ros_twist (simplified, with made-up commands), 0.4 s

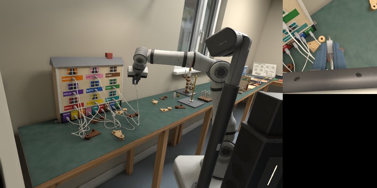R 345 469 1007, 63 5 -78, 7 -100 -1, 11. Base. Camera -578 539 1246, 94 -12 -32, -9 -99 9

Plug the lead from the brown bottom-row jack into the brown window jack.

twist: {linear: {x: -0.156, y: 0.081, z: 0.055}, angular: {x: -0.05, y: 0.21, z: 0.49}}
gripper: {position: 0.000}
cmd_vel: {linear: {x: 0.000, y: 0.000}, angular: {z: 0.000}}
